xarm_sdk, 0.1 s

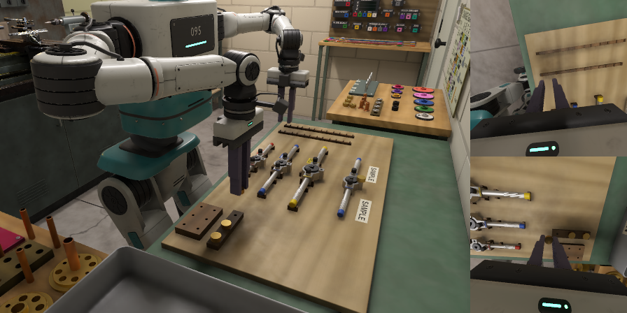R 374 -205 87, 0 0 -100, -7 -100 0, 20. L 315 277 78, 0 0 -100, 100 2 0, 21. Base. Camera 656 -789 483, -40 80 -45, 89 45 0
right.set_servo_cartesian([374.3, -205.0, 86.9, 179.9, -0.1, -3.8])
right.set_gripper_position(136)
left.set_servo_cartesian([314.6, 277.1, 77.6, -180.0, 0.0, 91.1])
left.set_gripper_position(138)
base.move(0.0, 0.0, 0.0)

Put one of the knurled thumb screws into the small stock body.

right.set_servo_cartesian([366.2, -150.9, 95.9, 179.9, -0.1, 15.7])
right.set_gripper_position(80)
left.set_servo_cartesian([314.8, 277.3, 77.3, -180.0, 0.0, 91.1])
base.move(-0.1, 0.0, 0.0)
